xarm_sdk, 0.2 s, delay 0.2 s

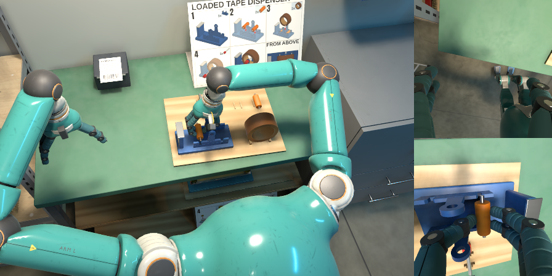R 467 -31 76, 4 20 -98, 21 96 20, 16, tips 0 -17 145, 12 17 147, -12 17 147. L 437 335 228, 0 0 -100, 0 -100 0, 126, tips 0 75 145, 12 -74 147, -12 -74 147. Base. Camera -131 238 1038, 49 -24 -84, -38 -92 4
right.set_servo_cartesian([466.8, -31.1, 76.2, 168.2, 0.1, 167.9])
right.set_gripper_position(110)
right.move_thumb(0.0, -16.6, 145.0)
right.move_index(11.5, 16.7, 146.5)
right.move_middle(-11.5, 16.7, 146.5)
left.set_servo_cartesian([437.0, 334.5, 228.3, 179.9, 0.0, 0.1])
left.set_gripper_position(850)
left.move_thumb(0.0, 75.1, 145.4)
left.move_index(11.5, -74.1, 146.5)
left.move_middle(-11.5, -74.1, 146.5)
base.move(0.0, 0.0, 0.0)

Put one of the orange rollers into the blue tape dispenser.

right.set_servo_cartesian([467.3, -30.9, 51.7, 168.3, 0.2, 167.8])
right.set_gripper_position(12)
right.move_thumb(0.0, -1.4, 138.2)
right.move_index(11.5, 4.0, 141.8)
right.move_middle(-11.5, 4.0, 141.8)
left.set_servo_cartesian([437.0, 334.5, 228.6, 179.9, 0.0, 0.1])
base.move(-0.1, 0.0, 0.0)
